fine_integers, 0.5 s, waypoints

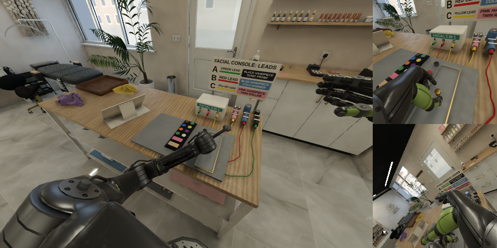R 430 -96 461, -2 99 -10, 99 3 10, 96, tips 15 -12 123, 21 106 124, 4 106 125, -13 107 122, -28 104 102. L 537 148 64, 38 -29 -88, -62 -78 0, 19, tips 15 -23 124, 15 -71 125, 6 -44 74, -10 -40 66, -21 -39 59. Base. Camera 97 42 572, 66 38 -65, 50 -87 0
42973,-9562,46133,-12086,-13751,-12153,9600,1495,-1196,12309,2112,10563,12425,395,10617,12531,-1255,10667,12163,-2815,10435,10223,53701,14840,6363,27398,-9540,6979,1922,1514,-2326,12405,1541,-7122,12512,615,-4373,7392,-961,-4050,6569,-2088,-3899,5921,0,0,0

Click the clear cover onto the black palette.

42973,-9559,46133,-12084,-13756,-12157,9600,1493,-1193,12310,2112,10562,12425,393,10616,12531,-1256,10666,12164,-2815,10434,10224,53766,14796,5277,27405,-9537,6994,0,1577,-3941,12213,1692,-5388,12316,618,-4361,7220,-962,-4065,6392,-2082,-3898,5765,-6,-12,-1
